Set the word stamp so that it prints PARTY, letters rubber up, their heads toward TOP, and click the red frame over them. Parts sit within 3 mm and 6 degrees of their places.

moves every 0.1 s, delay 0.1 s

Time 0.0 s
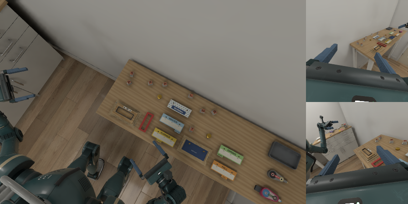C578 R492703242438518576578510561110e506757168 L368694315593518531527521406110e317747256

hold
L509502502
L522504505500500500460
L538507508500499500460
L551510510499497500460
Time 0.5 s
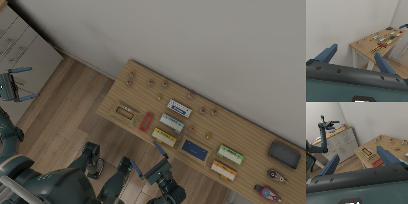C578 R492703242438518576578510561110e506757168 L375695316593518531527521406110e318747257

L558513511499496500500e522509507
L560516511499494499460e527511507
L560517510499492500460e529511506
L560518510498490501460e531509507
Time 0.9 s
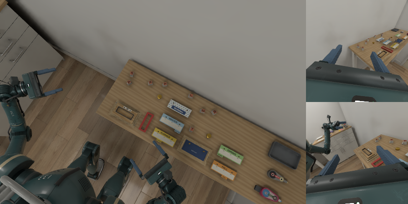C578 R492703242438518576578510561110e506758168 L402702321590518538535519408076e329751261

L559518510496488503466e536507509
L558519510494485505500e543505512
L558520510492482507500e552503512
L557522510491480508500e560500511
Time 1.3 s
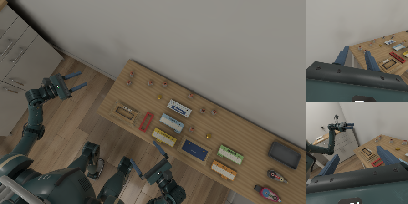C578 R492703242438518576578510561110e506757168 L427710326579528554552515416042e347753266

L551520509490481507500
L542517507490483506500e539487515
L536514506491484506500e506465535
L534516507490483506500e493445550
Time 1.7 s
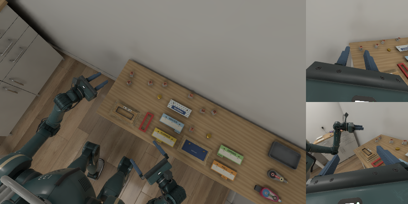C578 R492703242438518576578510561110e506758168 L444716328563541566569510428042e363751269

L535521511487480505500e508439545
L538525512485477504500e535447528
L539527513486476503500e551459512
L537530513487476502500e557470499
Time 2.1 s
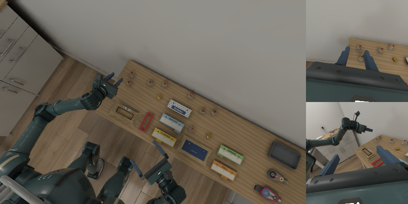C578 R492703242438518576578510561110e506757168 L462727334535559573589504454042e374725287

L526527511491482500500e541479496
L515521508495490499500e521487497
L505512505e507494500
L502505501
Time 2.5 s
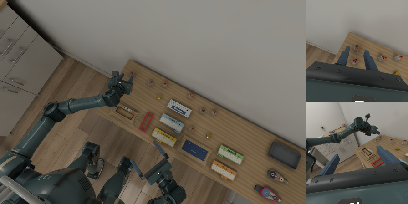C578 R492703242438518576578510561110e506757168 L469735338522565573596501471042e385719286

L501501500499500500500
hold
L500500500500500500500
L500502500500500500489
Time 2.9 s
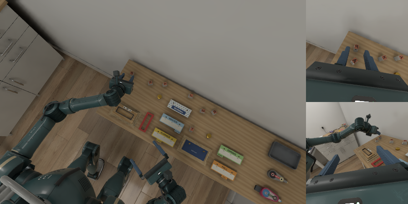C578 R492703242438518576578510561110e506757168 L470735338522566572596501471042e386718286

L503511507500499500500e501495501
L507520516500498499500e505490501
L507524520e506490501
L506523518e507492500
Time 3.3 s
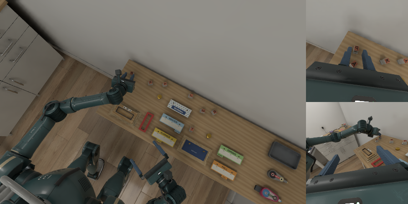C578 R492703242438518576578510561110e506757168 L472743343521566573596500473031e387715286

L505518514e507494499
L504513511e506493499
L502508506e503494500
hold
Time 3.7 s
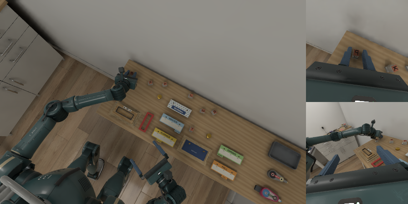C578 R492703242438518576578510561110e506757168 L473749348521566573596500473031e390712286

hold
L500500500500500500479
hold
L500500500
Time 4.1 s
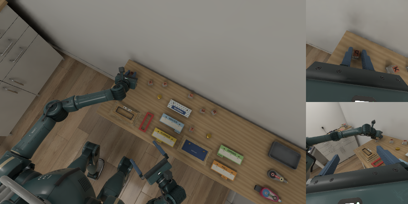C578 R492703242438518576578510561110e506757168 L473749348521566573596500473022e390712286

hold
hold
hold
L500488500500500500494e498491503
L500475499e497480506
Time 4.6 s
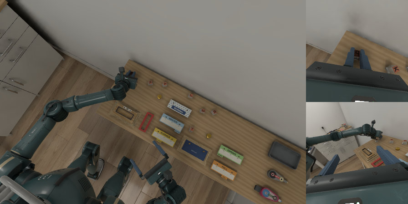C578 R492703242438518576578510561110e506757168 L473749348521566572596500473016e390712286

L500463491500501500500e493470509
L500460481500503500500e490470510
L500464466500505500500
L499470452500505500500
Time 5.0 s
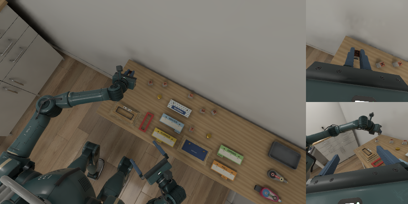C578 R492703242438518576578510561110e506758168 L473733342523565572595500470016e387702289

L499477443500505500500
L500485440499506500500
L500492439499506500500
L500497439500505500500
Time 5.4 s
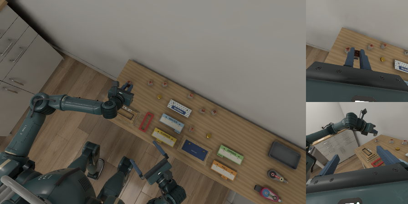C578 R492703242438518576578510561110e506758168 L473725315530565570592500461016e383698291

L500504439500505500500
L500511440500505500500e511496496
L500521448499505500500e512498495
L500527460499504501500e510499496
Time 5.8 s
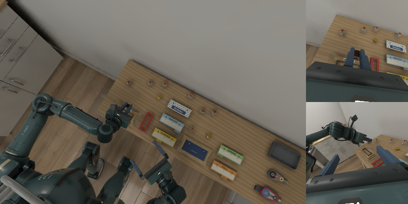C578 R492703242438518576578510561110e506758168 L472727293535565568589500455016e386698290

L500529477499503501500e507500497
L501523492500501500500e504501498
L501513499
L500505500
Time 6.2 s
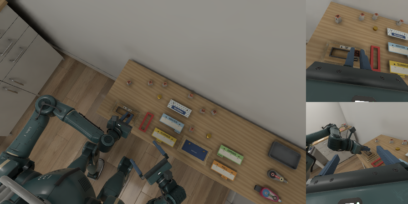C578 R492703242438518576578510561110e506757168 L472738285536565566588500452016e389698289

hold
hold
L500500500
L500502501
L500503502
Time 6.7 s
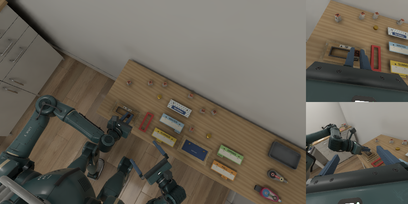C578 R492703242438518576578510561110e506757167 L472739285536565566588500452016e389699289

L500504502
L500504501
L500505501
L500505501
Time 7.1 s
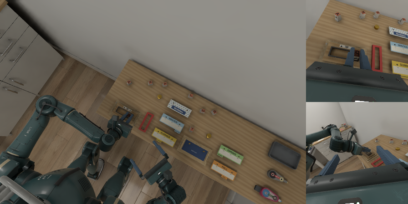C578 R492703242438518576578510561110e506757168 L472741286536565566588500452016e388700289

L500505501
L500504500
L500504500
L500505500
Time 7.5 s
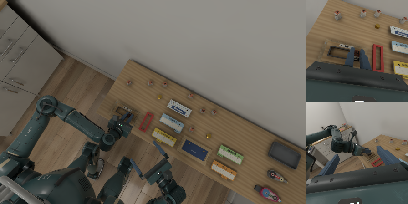C578 R492703242438518576578510561110e506757168 L472742286536565566588500452016e388700289

L501505500
L501505499
L501504499
hold
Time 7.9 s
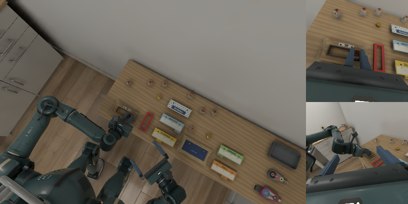C578 R492703242438518576578510561110e506757168 L473745286536565566588500452016e389702288

hold
L500500500500500500513
hold
hold
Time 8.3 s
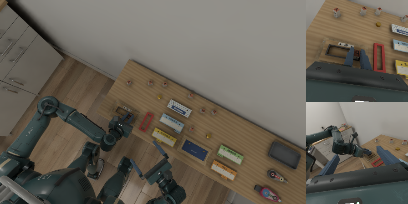C578 R492703242438518576578510561110e506757168 L473745286536565566588500452023e389702288

hold
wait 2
L500486500
R499500503500500500460 L498471501
R497502515500500500460 L489456505
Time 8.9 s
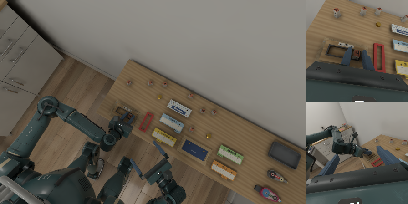C578 R492703242438518576578510561110e506757168 L473743286536565566588500452029e389701289

R494505531500501499460 L477451510
R490509548501502499460 L463454516
R488512558501502499460 L452464520
R488514563501502498461e499501537 L445475523e439486511
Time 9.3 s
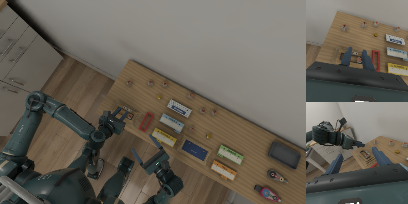C578 R489705255439519577579509561081e507757173 L464724290537565566588500452029e379692293

R488516564500502497500e497500541 L442485525501500500500e433492507
R488517563497502495500e499495543 L444500524e433502501
R488519563493502493500e502487545 L449511521
R489521563489503490500e504481548 L466519514
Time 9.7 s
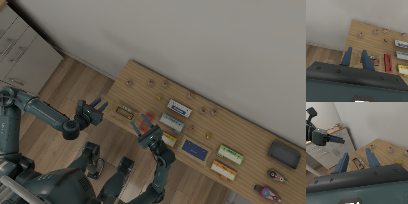C578 R483712284442524578581506559042e507754194 L437718300537565567588500452029e346690295

R489523563487503488500e502475551 L483521507
R489526561484502486500e499471553 L494514503
R488528559483502486500e493468553 L498505501
R488530553484502487500e488471547
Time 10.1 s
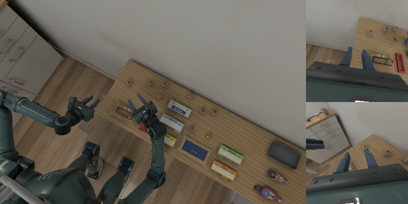C578 R479721307448545573583504556042e507746211 L430724303537565567588500452029e340693294

R489531546487502489500
R491528532491502493500
R493522520496502496500
R497513509
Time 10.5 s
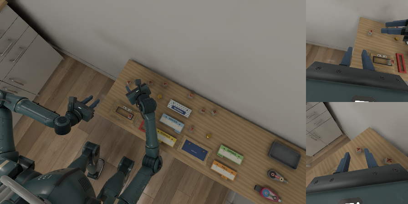C578 R473733326458565563584502554042e501736227 L430725303537565567588500452029e340693294

hold
hold
hold
R495510507500500500489
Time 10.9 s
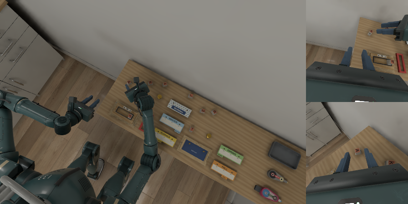C578 R473737328460566563585501553042e500736228 L430724303537565567588500452029e340693294

R490520514
R488524516500501500500
R490521514
R493517511
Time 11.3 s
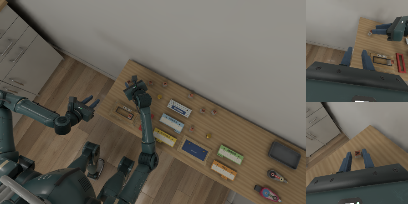C578 R469743333460567563585501553031e497737229 L430725303537565567588500452029e340693294

R494513508
R497507505
hold
hold
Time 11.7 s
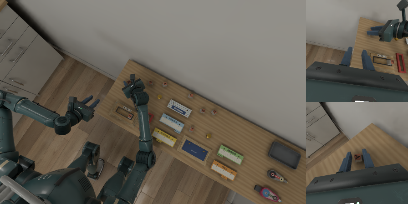C578 R467749337460567563585501553031e494737231 L430724303537565567588500452029e340693294

R500500499500500500479
hold
R500500500
hold
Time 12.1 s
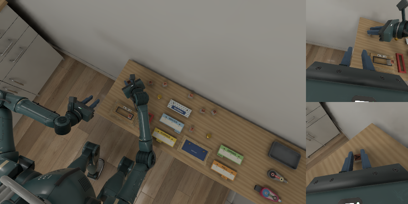C578 R467749336460567563585501553019e494737231 L430724303537565567588500452029e340693294

hold
R500500500500500501492
hold
hold
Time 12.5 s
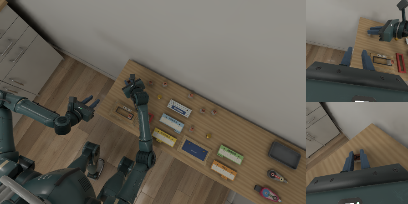C578 R467749337460566563585501553018e494737231 L430725303537565567588500452029e340693294

hold
R500489500
R500477499500499500500e500492506
R500466493500496499500
R498462485500492500500
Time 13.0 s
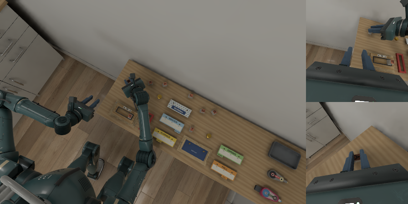C578 R467745336459566563585501553018e494736232 L430724303537565567588500452029e340693294

R498464470500488500500
R497470455500485500500
R496480446500484500500e517510481
R495488442499483501500e515514478
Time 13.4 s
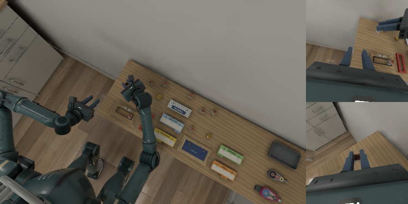C578 R466730324451566556575500566018e500733230 L430725303537565567588500452029e340693294

R495499440499482501500e515516474
R495507441499482501500e514518470
R496519450499485500500e509520470
R496527464499488500500
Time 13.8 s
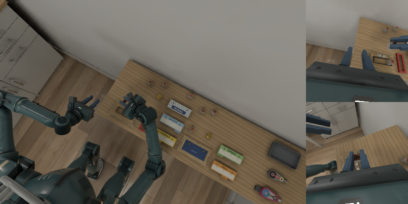C578 R464728300438566543557501582018e507740219 L430724303537565567588500452029e340693294

R497527480500493501500
R499522492500497501500
R500513499
hold
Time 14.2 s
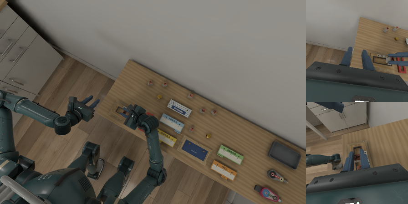C578 R463738290433565535548501588018e507747210 L430724303537565567588500452029e340693294

hold
R500500500
hold
R501501499
R502503498
R503504498
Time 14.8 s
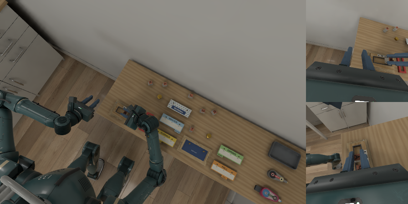C578 R464739290433565536548501588018e508747209 L430724303537565567588500452029e340693294

R503504498
R502503498
R502503499500500499500
R501504499
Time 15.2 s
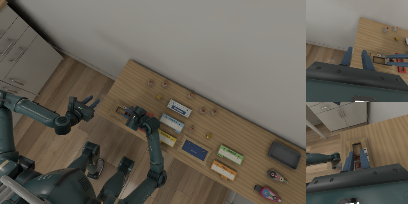C578 R465741289433565536548501588018e508747208 L430724303537565567588500452029e340693294

R501505500
R500505500
R500505500
R501505499
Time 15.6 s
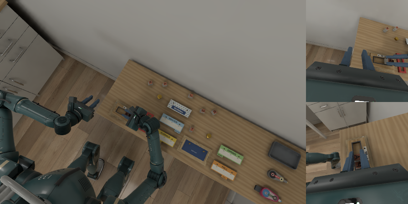C578 R465743289434566536548501588018e508748207 L430725303537565567588500452029e340693294

R502505499
R501504499
hold
R500500500
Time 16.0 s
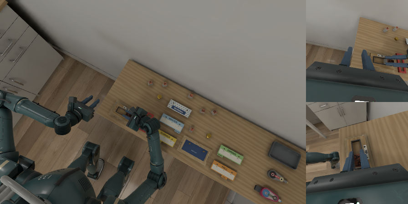C578 R466745289434566536548501588018e508749206 L430725303537565567588500452029e340693294

hold
R500500500500500500511
hold
hold
hold
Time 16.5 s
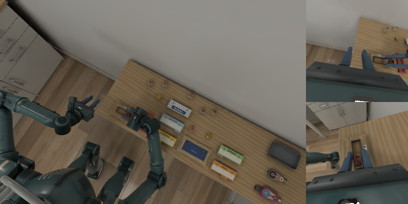C578 R466745289434566536548501588029e508749206 L430724303537565567588500452029e340693294

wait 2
R500489500
R500477500
R501466500e502488516
R502459499
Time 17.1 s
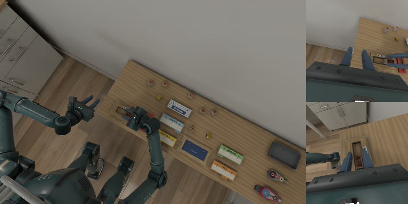C578 R466740289434566536548500588029e509747207 L430724303537565567588500452029e340693294

R503455498500500501500
R505459497501500501500
R506476497501500501500
R505493498
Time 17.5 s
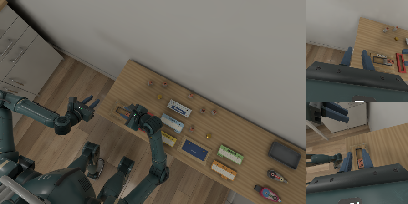C578 R467722288433565536548500588029e511739215 L430725303537565567588500452029e340693294

R503502499500500501500
hold
hold
hold
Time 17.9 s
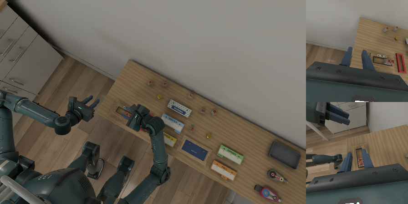C578 R468721287433564536548500588029e512739214 L430725303537565567588500452029e340693294

B500499498
B502494493
B504488485
B505482477
